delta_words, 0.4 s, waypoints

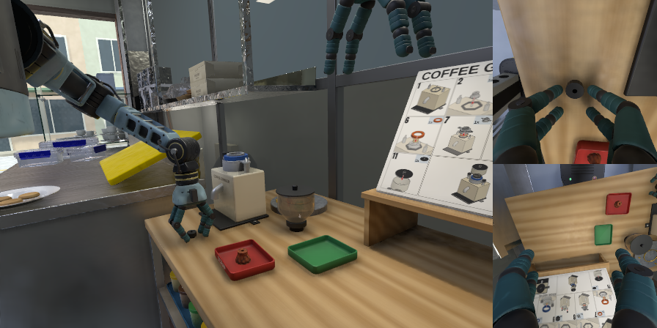R 175 -65 400, 0 100 0, -36 0 93, 112, tips 19 -66 131, 19 66 131, -19 66 131, -19 -66 131. L -158 304 692, 4 100 -7, 86 0 50, 34, tips 19 25 131, 19 -25 131, -19 -25 131, -19 25 131. Base. Camera 324, -1 18 98, 100 6 0

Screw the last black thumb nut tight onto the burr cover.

R right 0 L right 0 close 28t500493499i500507499m500507499r500493499 B500500500
